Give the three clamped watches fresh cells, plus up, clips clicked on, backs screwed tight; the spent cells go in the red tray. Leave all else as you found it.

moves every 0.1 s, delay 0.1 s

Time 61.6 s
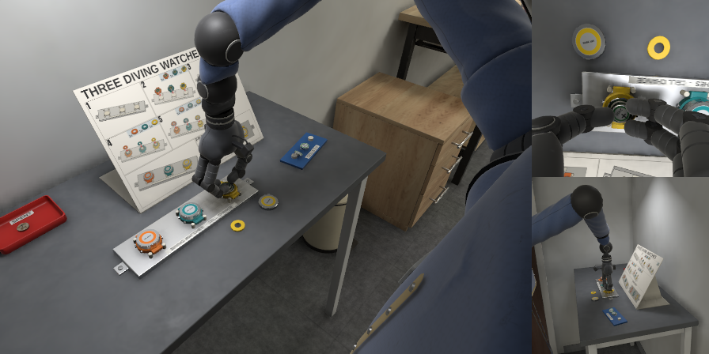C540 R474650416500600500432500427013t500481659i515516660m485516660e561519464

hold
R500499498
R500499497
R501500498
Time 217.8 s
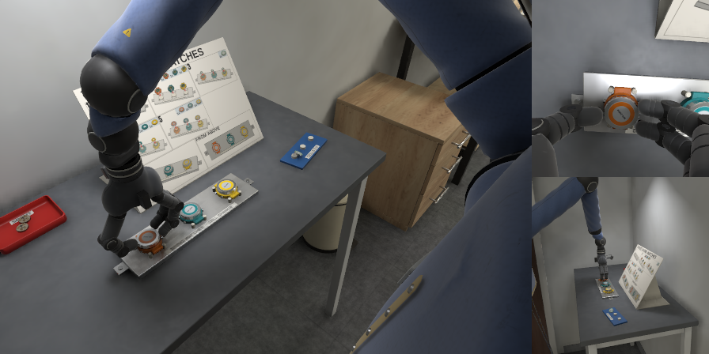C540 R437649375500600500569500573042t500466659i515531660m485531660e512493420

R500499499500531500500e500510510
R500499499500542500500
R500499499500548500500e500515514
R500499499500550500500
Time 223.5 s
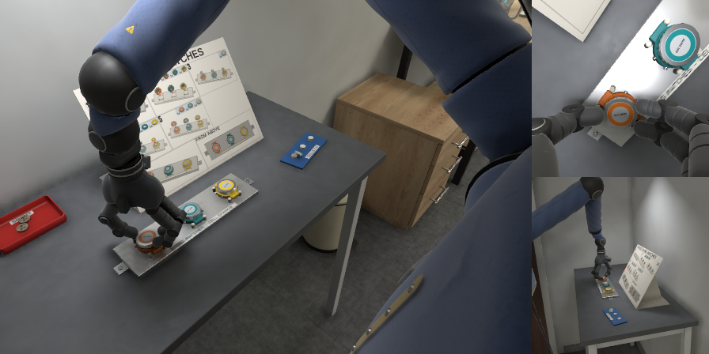C540 R437649376500600500600500505037t500469659i515528660m485528660e512500426

R500500498500450500500
R500500498500452500500
R500500498500463500500e498491490
R500499498500475501500
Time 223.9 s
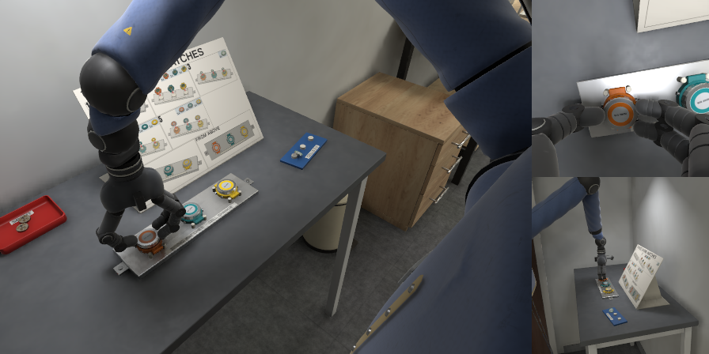C540 R437649376500600500576500565037t500469659i515528660m485528660e512494421

R500498498500488501500
R500496498500496500500
R500496498
R500497498
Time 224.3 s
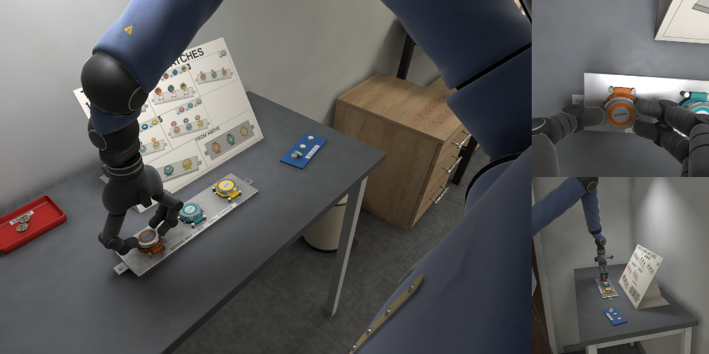C540 R437648376500600500568500574037t500469659i515528660m485528660e512492420

hold
hold
R501496499
R502493499
R506489497
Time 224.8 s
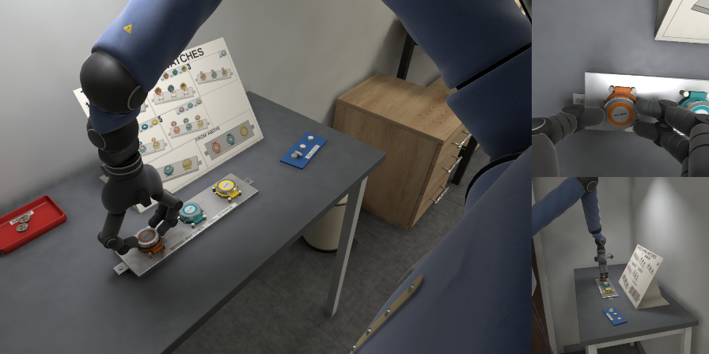C540 R437647376500600500568500574037t500469659i515528660m485528660e513492420

R513488495
R527490492
R538494490e519491507
R540498489
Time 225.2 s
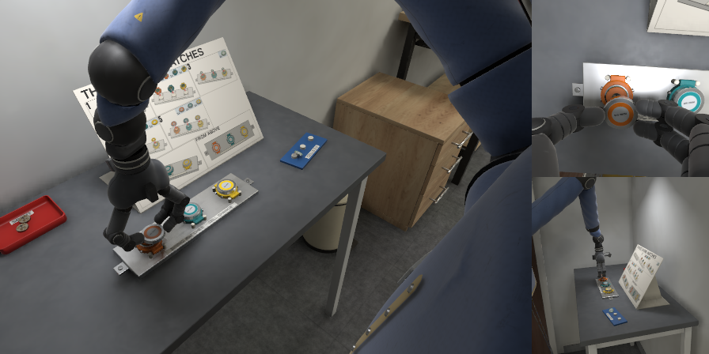C540 R445644374500600500568500573037t500469659i515528660m485528660e520487421

R535501490
R527508492
R521514494
R513520495e492512505
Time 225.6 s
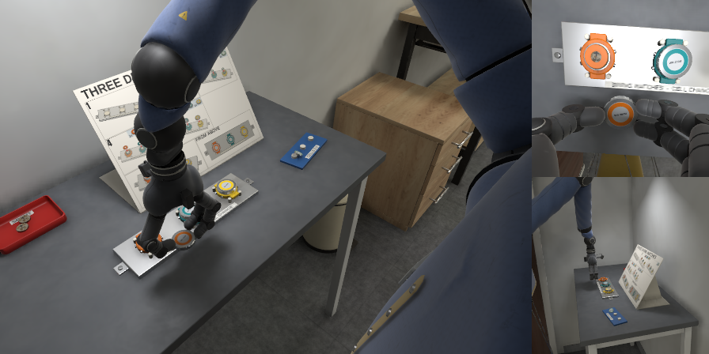C540 R459646370499600500568501574037t500469659i515528660m485528660e523488424

R508522497e488514504
R504520498e488514504
R502515498
R500509498
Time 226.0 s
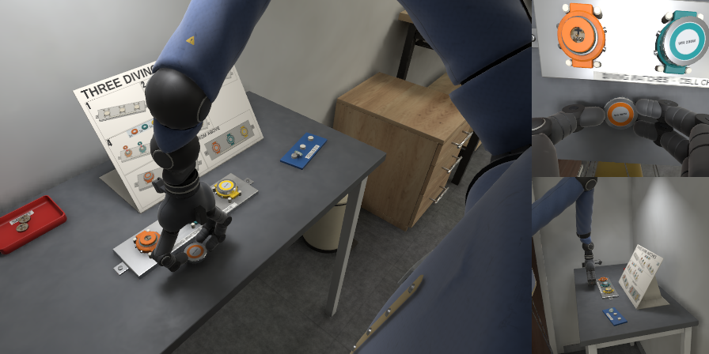C540 R462656369500600500568500573037t500469659i515528660m485528660e518493425

R500505498
hold
hold
Rt500505499i500496499m500495499
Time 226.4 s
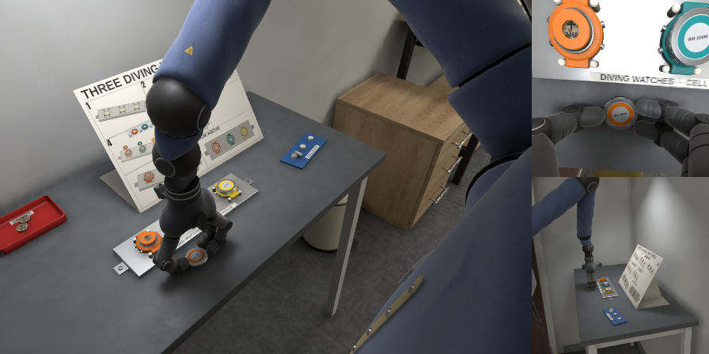C540 R462657369500600500568500574037t500469659i515528660m485528660e517494426

Rt500500501i500499500m500499500
Rt500498500i500502500m500502500
Rt500497500i500503500m500503500
Rt500496500i500504500m500504500
hold
Rt500499500
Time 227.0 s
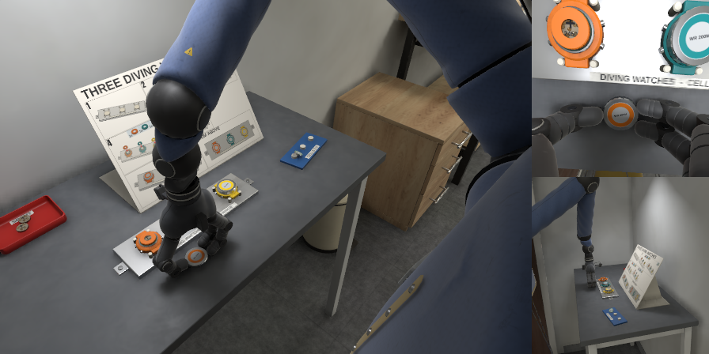C540 R462657369500600500568500574043t500466659i515531660m485531660e517494426

Ri500501500
R500499499t500501500
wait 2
R500496499
R500493499500502500500
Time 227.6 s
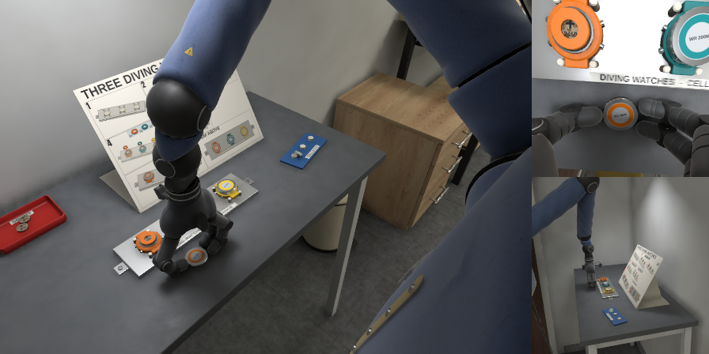C540 R462657369500600500568500574044t500466659i515532660m485532660e517494426

R500490498500509500500
R500489498500518500500
R500486499500532500500e511524529
R498483499500543500500e513549549
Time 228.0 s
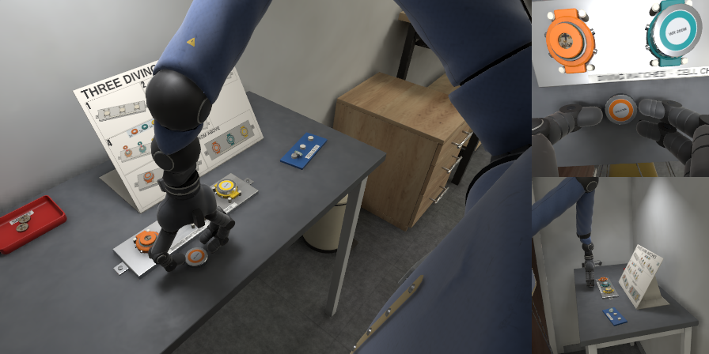C540 R462652369499600500585501553044t500466659i515532660m485532660e521496431

R496484502500549500500e509543539
R494485502500550499500
R491486499501550499500
R488488499501552499500e499505502
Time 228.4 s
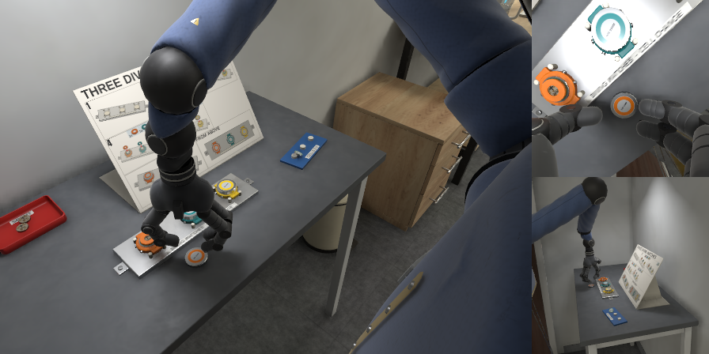C540 R459646370500600500599500483044t500466659i515532660m485532660e524507441

R486492502500552500500e498507502
R484494504500551500500e497509504
R480496505500552500500e492512503
R474498505500552500500e489514501
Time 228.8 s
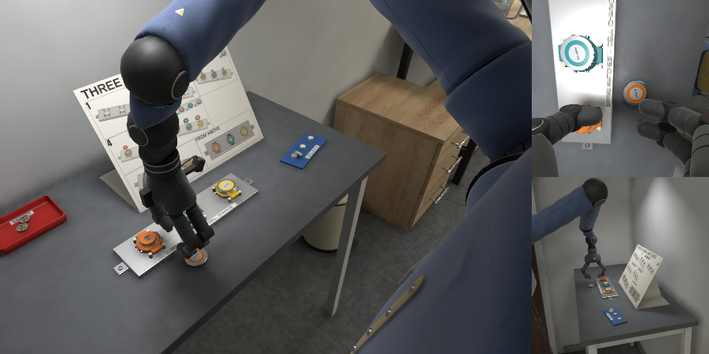C540 R453643372500600500559500419044t500466659i515532660m485532660e522510442

R470499506500554500500e487516500
R471501506500554500500e486518500
R476502505501553500500e487518501
R483504503501552500500e490519503
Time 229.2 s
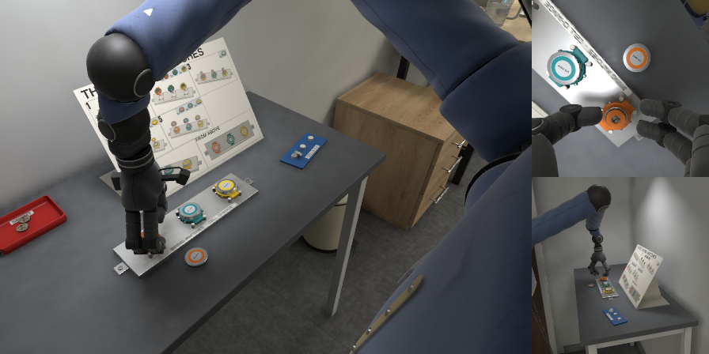C540 R441644375501600500483500401044t500466659i515532660m485532660e516517441

R489504501500547501500e493512501
R494505500500537501500e496506500
R497504500500524500500e497505500
Re498506501
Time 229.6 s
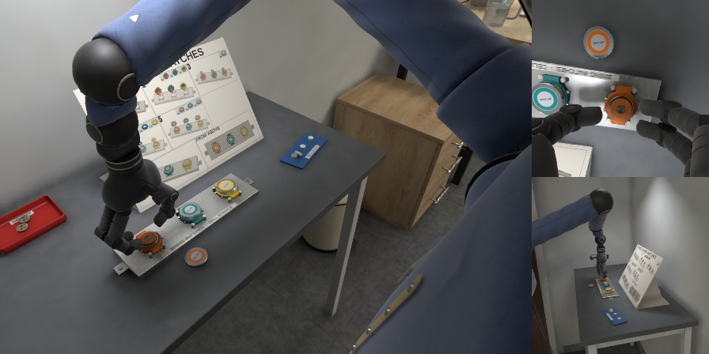C540 R437647376501600500433500425044t500466659i515532660m485532660e514520441

R500499499501502500500
hold
R500499498
R500501498t500506500i500495500m500495500
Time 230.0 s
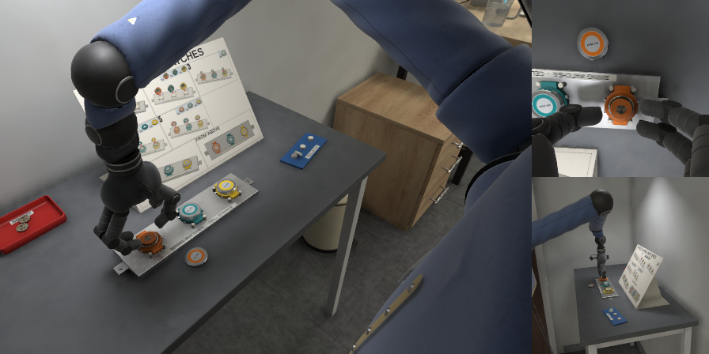C540 R437647376501600500432501427044t500466659i515532660m485532660e513520441

R500505498
R501507498i500495500m500495500
R500506499t500501499i500499499m500499499
R500504499i500499500m500499500
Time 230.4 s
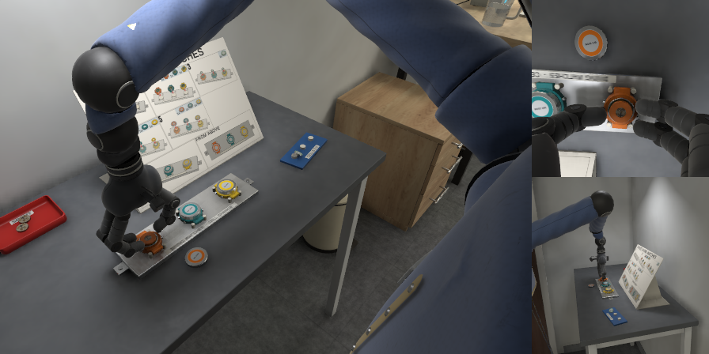C540 R437649376501600500432501427033t500471659i515527660m485527660e512522442

Rt500500499i500498499m500498499
Rt500504498i500495499m500495499
Rt500501500i500499500m500499500
Rt500500501i500501501
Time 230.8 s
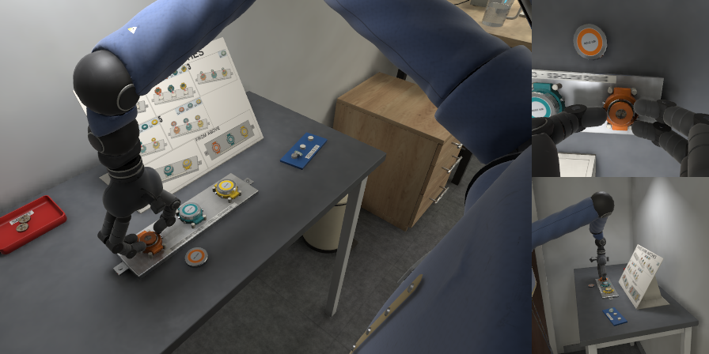C540 R437650376501600500432501427029t500473657i515525659m485525659e512522442

Rt500503502i500496501m500496501
Rt500504501i500496501
Rt500505500
Rt500504500i500495500m500495500
Rt500503500i500495500m500495500
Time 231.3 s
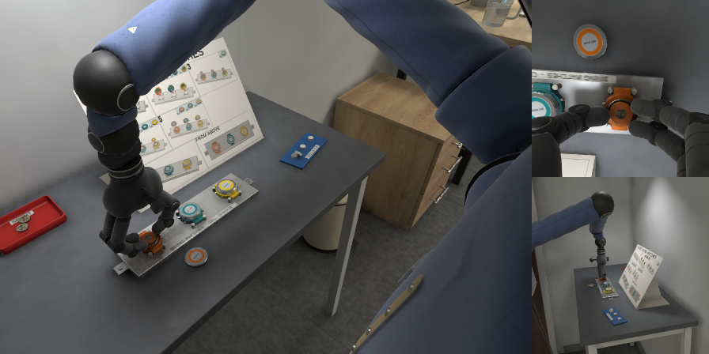C540 R437650376501600500432501427022t500477659i515521660m485521660e512522442

Rt500498500i500498500m500499500
Rt500502498i500498498m500497498
Rt500505497i500496497m500495497
Rt500508496i500494496m500493496
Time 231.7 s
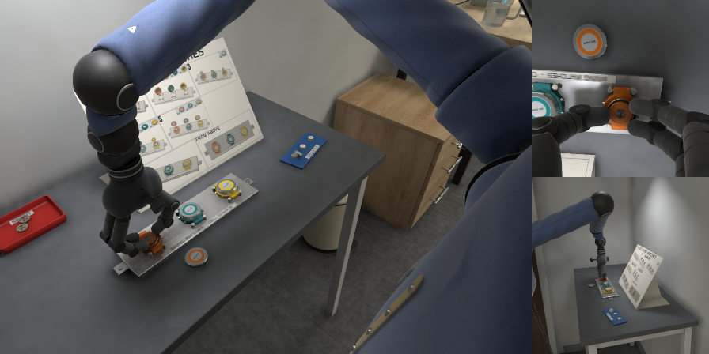C540 R437650376501600500432501427022t500476659i515520660m485520661e512522442

hold
Rt500509496i500492497m500492497
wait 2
R500497499
R501494498
R501488496
R502484493
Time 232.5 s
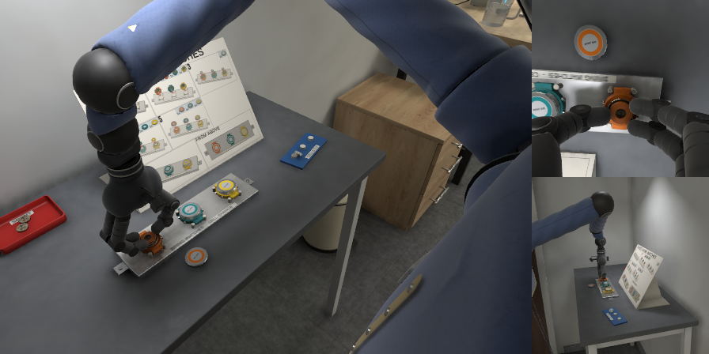C540 R437647375500600500432501427021t500477659i515520661m485520661e513521441

R505486485
R508490476e496494494
R510494466e491495490
R512497461e487498488
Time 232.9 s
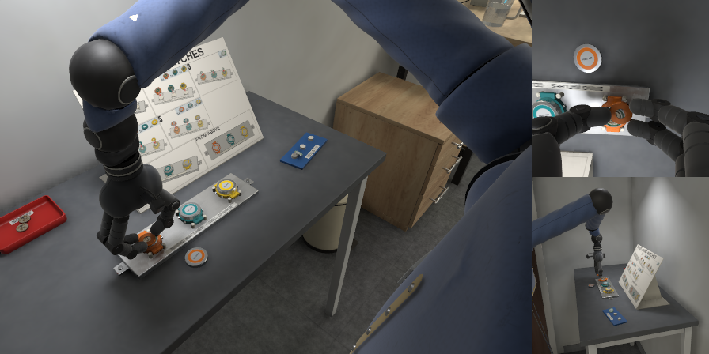C540 R440643366500600500432501427021t500477659i515520661m485520661e511518438

R512502464e486502490
R509506471499500500500e488505493
R507512478
R506516483
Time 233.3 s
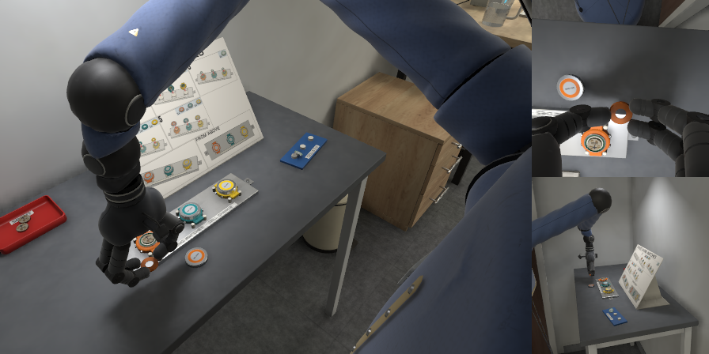C540 R444646354500600500432500427021t500477659i515520661m485520661e505519434

R503520490
R501522494
R501519497
R500512498
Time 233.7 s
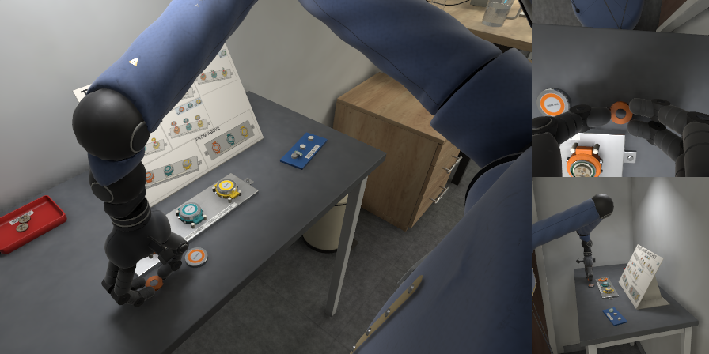C540 R445655351501600500432500427021t500477659i515520661m485520661e501525433

R500507498
R500505498
hold
hold
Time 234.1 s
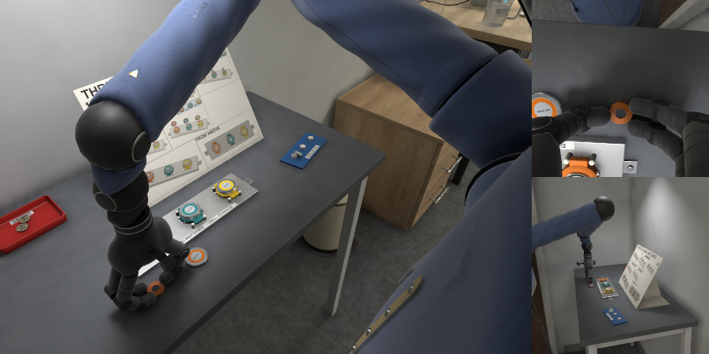C540 R445657351500600500432500427021t500477659i515520661m485520661e500527433

Rt500507497i500494497m500494497
Rt500502499i500498499m500498499
Rt500499500i500501500m500501500
Rt500498500i500502500m500502500
Rt500496500i500504500m500504500
hold
Rt500499500
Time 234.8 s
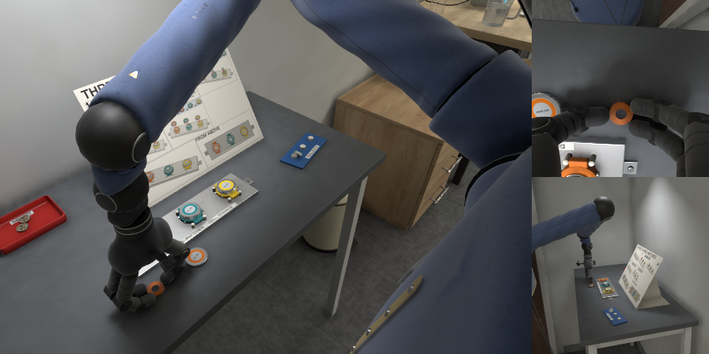C540 R445658351500600500432500427027t500473659i515523661m485523661e500528434

Ri500502500m500502500
Ri500501500
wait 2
R500496499
R500493499
R500488499
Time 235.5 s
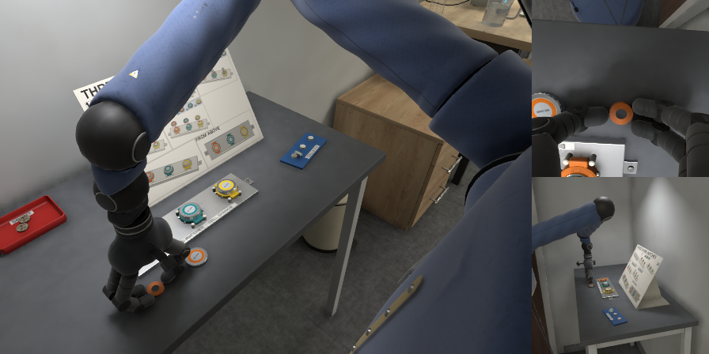C540 R445657351500600500432500427028t500474659i515524661m485525661e500527434

R500484499e505488498
R499479501
R499476504m500499500
R497478509t500501500
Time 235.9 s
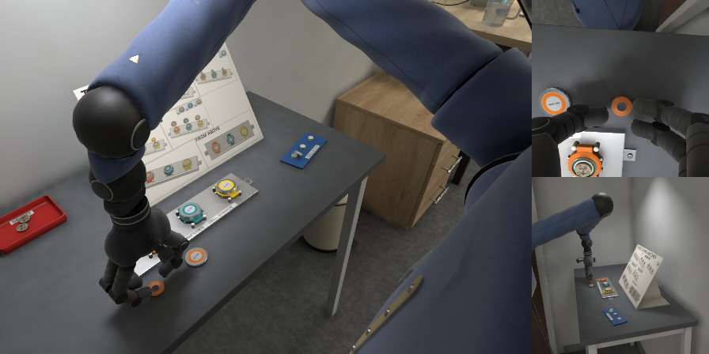C540 R445650352500600500432500427028t500474659i515524661m485525661e504521434

R495483515
R492489522
R490494527
R489498533e514499511
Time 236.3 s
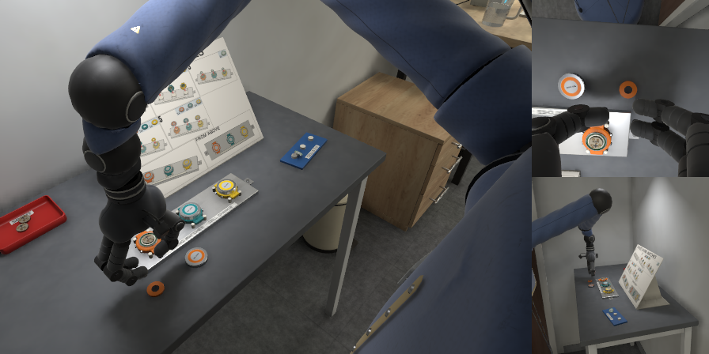C540 R442644360500600499432500427027t500475659i515524661m485524660e510519437

R488500537
R490503529
R493506520
R496507510
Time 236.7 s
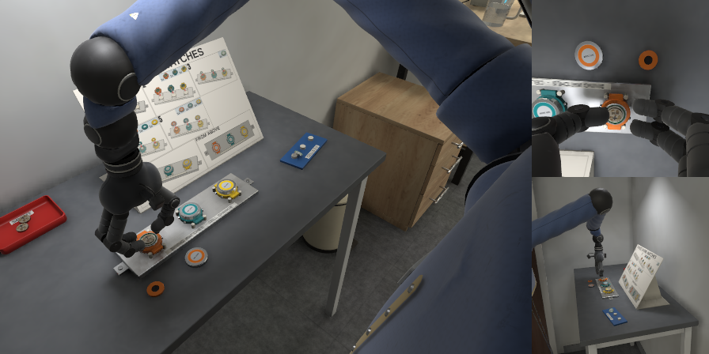C540 R438645374501600499432500427027t500475659i515524661m485524660e514520442

R498506503
hold
hold
R501499499
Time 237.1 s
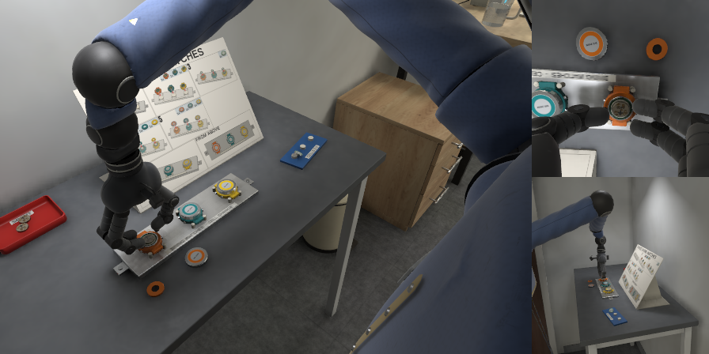C540 R437647376500600500432500427027t500475659i515524661m485524660e514521442

hold
hold
hold
R500503499i500499499m500499499
R501507499t500503498i500496498m500497498
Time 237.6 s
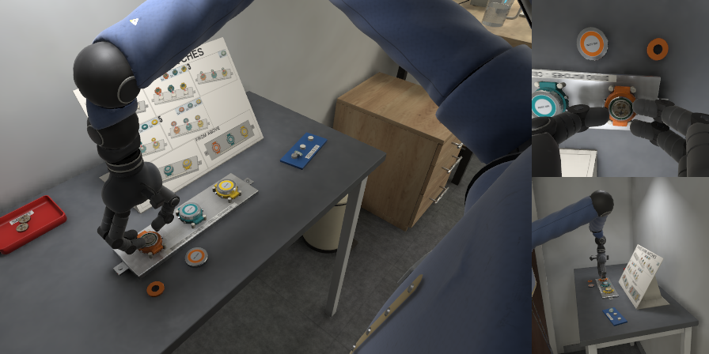C540 R437647376500600500432500427027t500475659i515524661m485524660e514521442

R501507499t500501499i500498499m500499499
R500505499t500504498i500497499m500497499
Rt500506498i500495499m500495499
R500500498t500507497i500494498m500494498
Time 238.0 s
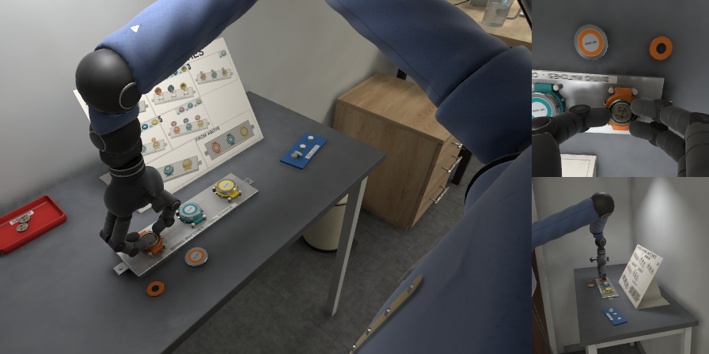C540 R437650376500600500432500427022t500477657i515522659m485522659e513523443

Rt500499501i500500501m500500501
Rt500497503
Rt500496503
hold
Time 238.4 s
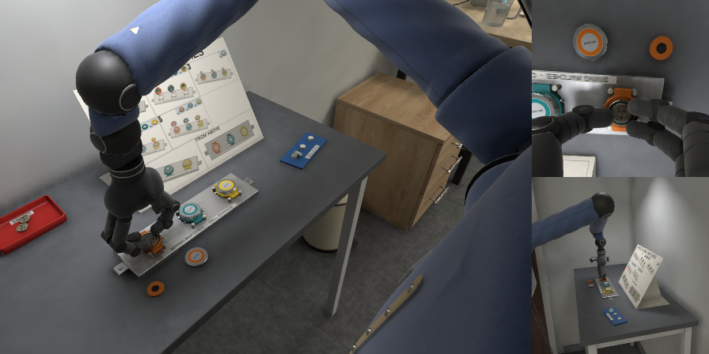C540 R437650376500600500432500427017t500480657i515520660m485520659e513523442

Rt500497502
Rt500505501i500495500m500495500
hold
hold
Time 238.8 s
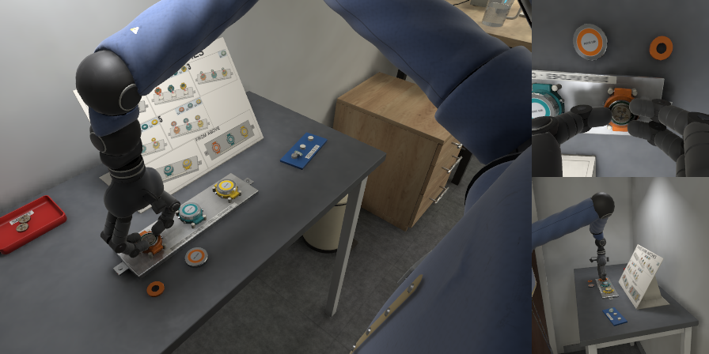C540 R437650376500600500432500427016t500480659i515519660m485519660e513523443

Rt500498500i500495500m500495500
Rt500500498i500499499m500499499
Rt500503497i500498498m500498498
Rt500505497i500498498m500498498
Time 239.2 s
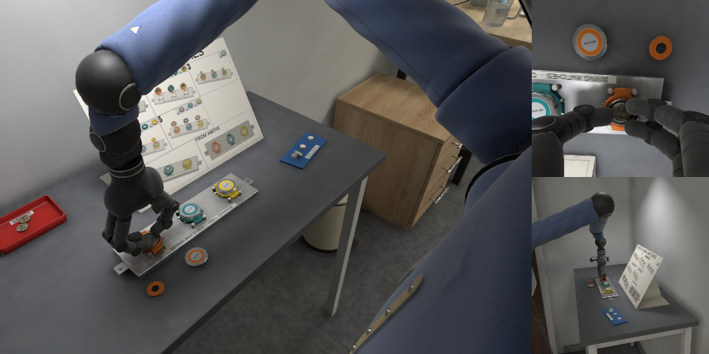C540 R437650376500600500432500427013t500480659i515516660m485516660e513523442

Rt500504499i500499499m500499499
Rt500503499i500498499m500498499
hold
hold
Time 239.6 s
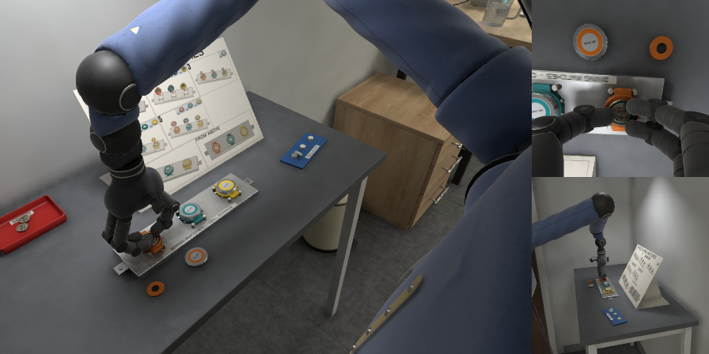C540 R437650376500600500432500427013t500481658i515517660m485517660e513523443

R500496499m500497499
R500493499
R499488498
R497484498501501500500i500497499e502490497
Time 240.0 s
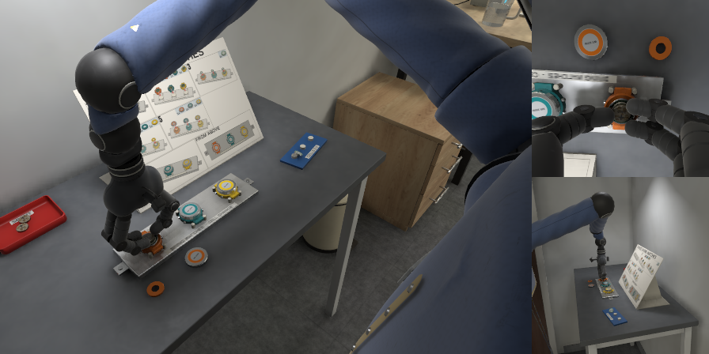C540 R437649376500600500432500427013t500481658i515517660m485517660e514522442

R492482496501502500500e499489494
R486483494500502500500t500504498e494492491
R479488492500502500500e488497488
R472492491500503500500e482500485
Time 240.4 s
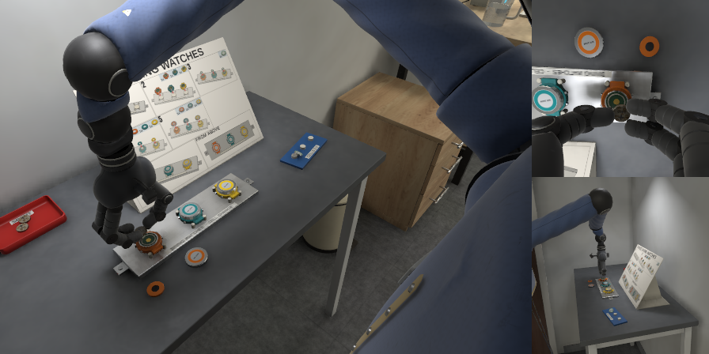C540 R433642375500600500430500428013t500481659i515517660m485517660e511518438

R466496492500503500500
R461498493500502500500
R460499498500502500500i500497498m500496498
R459499503501503501500
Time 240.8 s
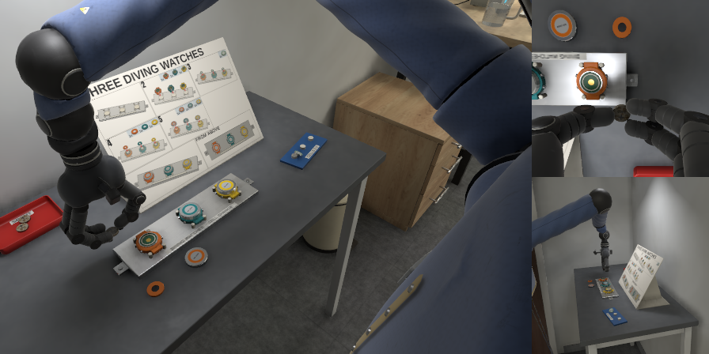C540 R418641372501600500428500431013t500481658i515517660m485517660e501519430

R457498509501503501500e479505481
R454499513500502501500e478506479
R451499517500502501500e476509477
R450499517501503501500e474512475
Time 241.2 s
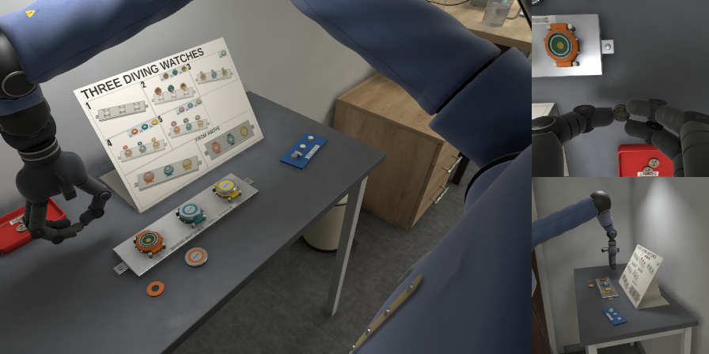C540 R399641377501600499425500434013t500481659i515517660m485517660e491522421

R451499517501503501500e473512472
R453500516501502501500
R460502514501502501500
R468504510501503501500
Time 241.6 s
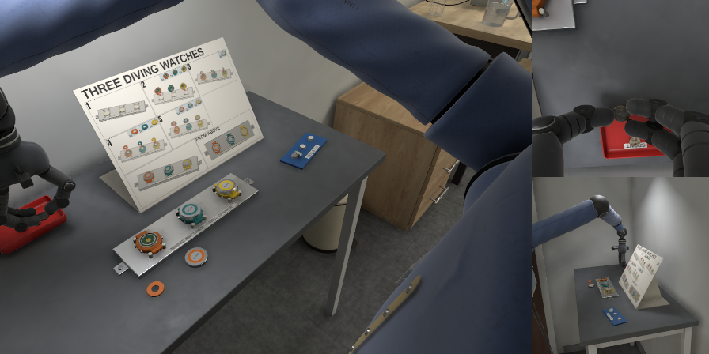C540 R378641385501600499423501436013t500481659i515517660m485517660e480527409

R478509507501503501500
R485514505501502501500
R492514503501502501500
R497512500
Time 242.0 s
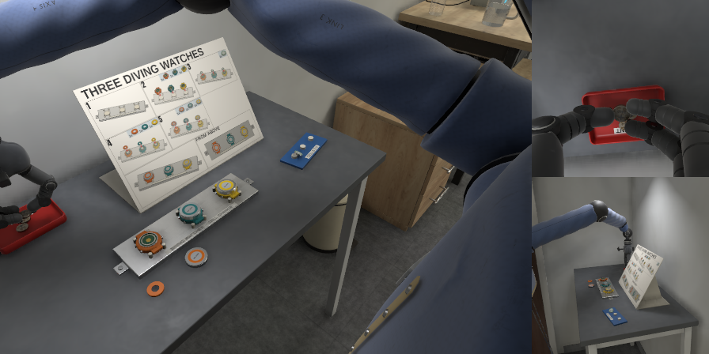C540 R369646388501600499420501440013t500481659i515517660m485517660e475533404

R500506499
R501501499
hold
R501499499500500501500
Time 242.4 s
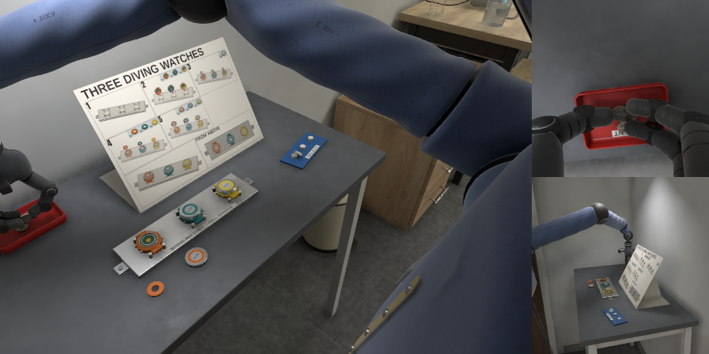C540 R369648388501600500420501440013t500481659i515517660m485517660e475534404

R500499499
hold
R501500498
R501504498
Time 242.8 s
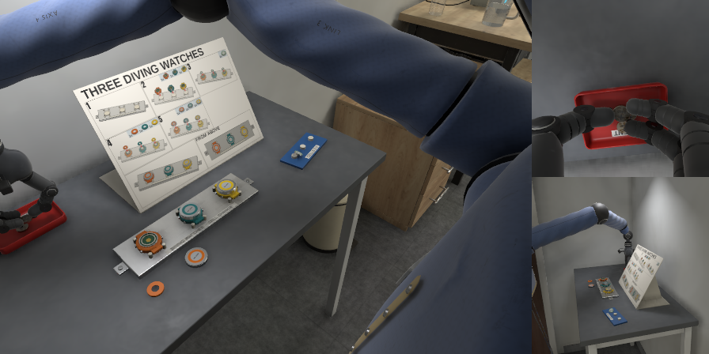C540 R369649388500600500420500440013t500481659i515517660m485517660e475534405

R501509498500499500500
R501513498
R501515499e495509497
R501511499e495508497
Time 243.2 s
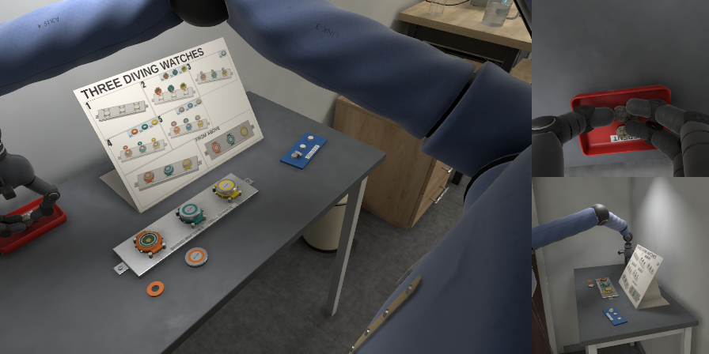C540 R369653388500600500420500439013t500481659i515517660m485517660e474537405

R501506499
hold
hold
hold
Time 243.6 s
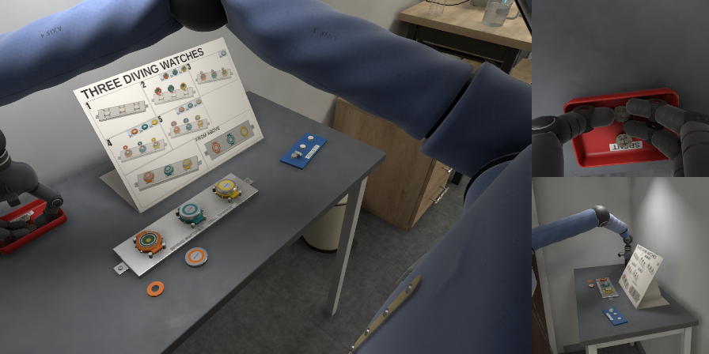C540 R369656388500600500420500439013t500481659i515516660m485517660e474538406

Rt500503498i500498499m500497498
Rt500501500i500499500m500499500
Rt500499500i500501500m500501500
R500499499t500498500i500503500m500502500
